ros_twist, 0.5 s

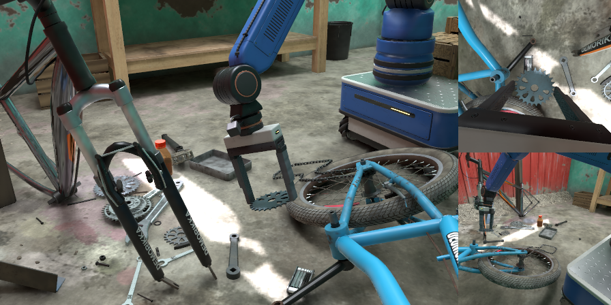R 1079 351 190, -17 26 -95, 55 -78 -31, 105. Camera 1532 1148 691, -37 -84 -39, -91 42 -4

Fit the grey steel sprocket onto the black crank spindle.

twist: {linear: {x: -0.057, y: 0.069, z: 0.024}, angular: {x: 0.02, y: -0.01, z: 0.00}}
gripper: {position: 0.095}
